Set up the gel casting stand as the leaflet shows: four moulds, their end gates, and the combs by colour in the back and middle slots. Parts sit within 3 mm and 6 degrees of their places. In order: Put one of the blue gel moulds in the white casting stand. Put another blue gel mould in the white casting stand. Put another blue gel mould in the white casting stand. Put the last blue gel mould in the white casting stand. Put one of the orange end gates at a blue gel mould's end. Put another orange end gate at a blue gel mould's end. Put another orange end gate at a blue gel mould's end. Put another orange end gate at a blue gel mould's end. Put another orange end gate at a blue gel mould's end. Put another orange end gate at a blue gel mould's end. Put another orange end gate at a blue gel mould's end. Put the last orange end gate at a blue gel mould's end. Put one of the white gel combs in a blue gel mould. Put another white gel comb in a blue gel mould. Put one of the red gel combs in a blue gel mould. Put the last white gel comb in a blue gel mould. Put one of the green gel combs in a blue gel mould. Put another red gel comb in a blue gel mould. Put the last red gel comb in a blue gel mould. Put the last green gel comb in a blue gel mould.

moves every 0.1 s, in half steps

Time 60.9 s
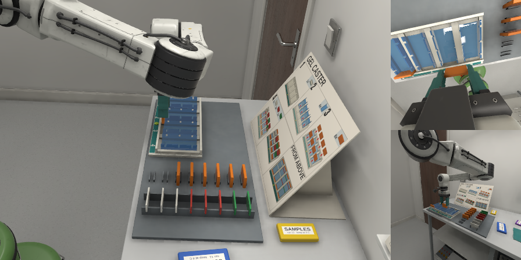C534 R481651491500600494501494400055e493578411

R490500603498500500500e533516614
R491504599e524514607
R492514580500500500500e513518586
R494522556
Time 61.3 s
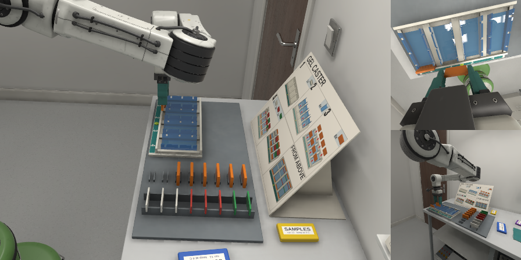C534 R479653509500600493501493400055e498582433

R497516528
hold
hold
hold
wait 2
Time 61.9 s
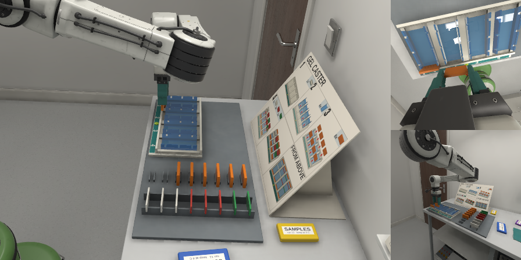C534 R479654512500600493501493400055e498583436

hold
R502518500
R502534500500498502500
R502532500
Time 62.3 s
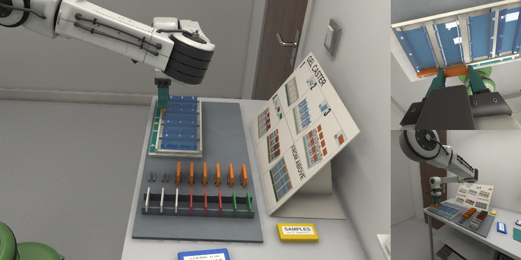C534 R479659512499600493502493400055e498585437

R504518501
R502516500498500500500
R500520500496500499500
R499516504
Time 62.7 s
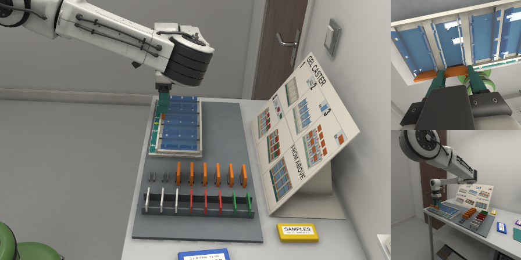C534 R479663512500600491502491400055e497586438

R499508506500500500500
R500504502506500501500
R499504498512500501500
R499506496515500500500
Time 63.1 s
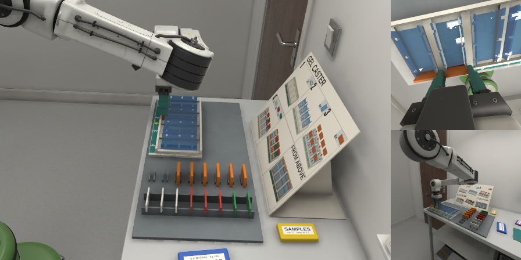C534 R479664512499600497502497400055e497588436

R499506496510500501500
hold
hold
hold
R500500500500500500510
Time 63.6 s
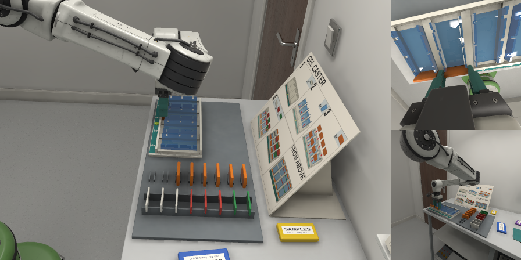C534 R479664512499600500502500400055e496589433

R500500500500500500509
hold
hold
hold
